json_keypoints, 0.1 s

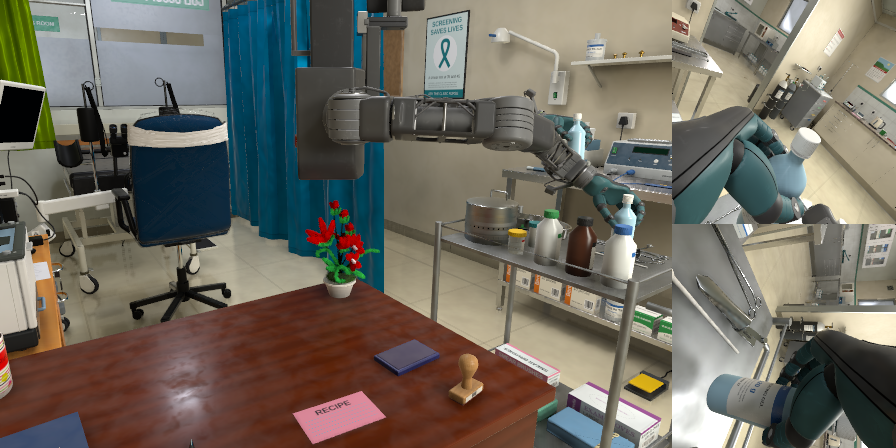R 726 -186 314, 13 -74 -66, 97 22 -5, 40, tips 14 11 125, 22 66 125, 3 64 125, -13 60 122. L 712 50 507, 6 -92 -40, -100 -7 1, 35, tips 14 -14 124, 21 -62 125, 4 -66 125, -13 -67 121. Base. Camera -19 -1285 618, 2 97 -26, 100 -2 0
{"right": {"points": [710.7, -96.3, 392.4, 697.4, -192.1, 315.4, 755.4, -179.0, 312.2], "thumb": [14.0, 10.7, 124.6], "index": [21.7, 66.4, 125.2], "middle": [3.3, 64.2, 125.3], "ring": [-13.0, 59.7, 121.5]}, "left": {"points": [704.8, 160.4, 554.9, 684.2, 48.6, 507.6, 739.2, 52.3, 507.0], "thumb": [13.6, -14.1, 124.1], "index": [21.4, -62.1, 125.2], "middle": [4.2, -66.3, 125.0], "ring": [-13.0, -67.3, 121.1]}, "base": [0.0, 0.0, 0.000]}

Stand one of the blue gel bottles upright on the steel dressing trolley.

{"right": {"points": [716.4, -95.4, 371.9, 709.1, -189.4, 294.3, 752.9, -179.1, 290.9], "thumb": [14.2, 43.8, 117.6], "index": [20.3, 49.4, 119.5], "middle": [4.1, 52.2, 120.5], "ring": [-12.2, 56.2, 120.1]}, "left": {"points": [704.8, 160.4, 555.2, 691.7, 49.1, 507.8, 731.6, 51.8, 507.4], "thumb": [15.4, -43.1, 118.1], "index": [20.7, -47.6, 120.3], "middle": [3.9, -54.5, 120.1], "ring": [-12.3, -64.4, 120.3]}, "base": [0.0, 0.1, 0.000]}
